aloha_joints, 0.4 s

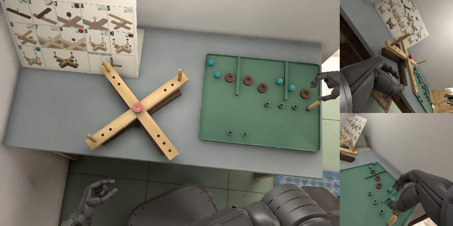R joints -47 56 39 78 116 -55 -42, 294 -570 165, 4 42 -91, 100 -7 2, 30, tips 12 18 104, 20 61 105, 5 61 105, -8 34 55, -18 33 49. L joints -29 34 -19 101 132 -32 -12, 287 109 107, 1 -100 1, -91 0 41, 8, tips 12 -25 105, 13 -54 106, 6 -37 62, -8 -33 55, -18 -33 50. Torso joints 856. Base. Camera 187 -37 1130, 23 -10 -97, -40 -92 0
[-0.514, 0.602, -0.325, 1.755, 2.302, -0.563, -0.218, 0.10, 0.012, -0.025, 0.105, 0.013, -0.054, 0.106, 0.006, -0.037, 0.062, -0.008, -0.033, 0.055, -0.018, -0.033, 0.050, -0.821, 0.981, 0.675, 1.356, 2.027, -0.965, -0.732, 0.37, 0.012, 0.018, 0.104, 0.020, 0.061, 0.105, 0.005, 0.061, 0.105, -0.008, 0.034, 0.055, -0.018, 0.033, 0.049, 0.856, 0.000, 0.000, 0.000]

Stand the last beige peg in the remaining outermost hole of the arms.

[-0.514, 0.602, -0.324, 1.756, 2.302, -0.563, -0.218, 0.10, 0.012, -0.025, 0.105, 0.012, -0.054, 0.106, 0.006, -0.037, 0.062, -0.009, -0.033, 0.055, -0.018, -0.033, 0.050, -0.762, 0.958, 0.655, 1.202, 2.035, -1.029, -0.850, 0.37, 0.012, 0.018, 0.104, 0.020, 0.061, 0.105, 0.005, 0.061, 0.105, -0.008, 0.034, 0.055, -0.018, 0.034, 0.049, 0.856, 0.000, 0.000, 0.000]
